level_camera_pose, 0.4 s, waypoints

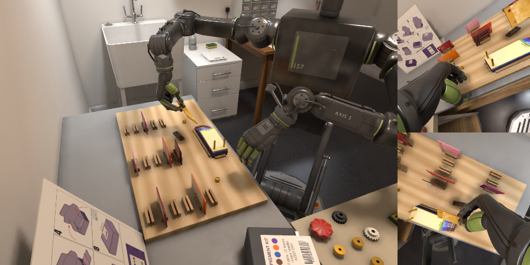R -65 480 819, 69 73 -6, -72 66 -22, 0, tips 15 40 124, 24 52 126, 7 53 125, -10 43 56, -22 41 51. L 162 529 615, -6 99 13, 91 0 41, 35, tips 15 -22 125, 21 -71 125, 4 -72 126, -12 -73 122, -27 -75 109. Base. Camera 618, 0 59 81, 100 0 0
R484620455569573494428566478000t500500500i500500500m500500500r500500500l500500500 L540632404494599513591500541035t500500500i500500500m500500500r500500500l500500500 B500500500

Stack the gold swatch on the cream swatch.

R497621443591540504460591493000t502515494i498492497m499494497r500501500
